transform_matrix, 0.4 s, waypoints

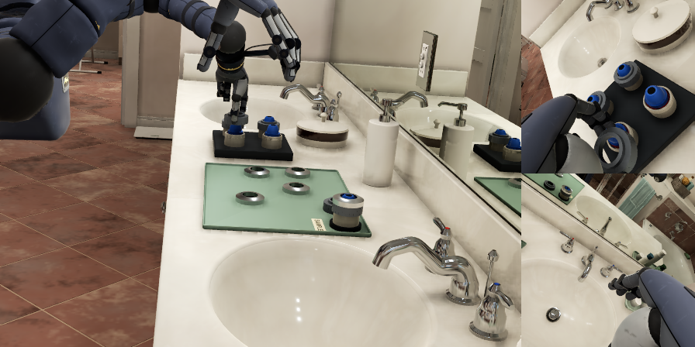R 391 -419 335, 0 0 -100, 98 -20 0, 96, tips 15 -12 123, 21 106 124, 4 106 125, -13 107 122, -28 104 102. L 506 279 107, 0 0 -100, -29 -96 0, 50, tips 15 -12 125, 23 -77 125, 6 -78 125, -10 -42 56, -22 -42 51. Base. Camera 202 -1426 497, 21 93 -29, 98 -19 8
right matrix: 0.197 0.980 -0.004 0.391 0.980 -0.197 0.001 -0.419 0.000 -0.004 -1.000 0.335; gripper: 0.096; thumb: 0.015 -0.012 0.123; index: 0.021 0.106 0.124; middle: 0.004 0.106 0.125; ring: -0.013 0.107 0.122; little: -0.028 0.104 0.102
left matrix: 0.956 -0.295 0.001 0.506 -0.295 -0.956 -0.002 0.279 0.001 0.002 -1.000 0.107; gripper: 0.050; thumb: 0.015 -0.012 0.125; index: 0.023 -0.077 0.125; middle: 0.006 -0.078 0.125; ring: -0.010 -0.042 0.056; little: -0.022 -0.042 0.051
base: 0.000 0.000 0.000

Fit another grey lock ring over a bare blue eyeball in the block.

right matrix: 0.191 0.982 -0.004 0.391 0.982 -0.191 -0.001 -0.419 -0.002 -0.004 -1.000 0.335
left matrix: 0.989 -0.145 0.001 0.512 -0.145 -0.989 0.003 0.317 0.001 -0.003 -1.000 0.099; gripper: 0.036; thumb: 0.016 -0.031 0.122; index: 0.023 -0.068 0.124; middle: 0.006 -0.069 0.124; ring: -0.010 -0.041 0.057; little: -0.021 -0.041 0.051
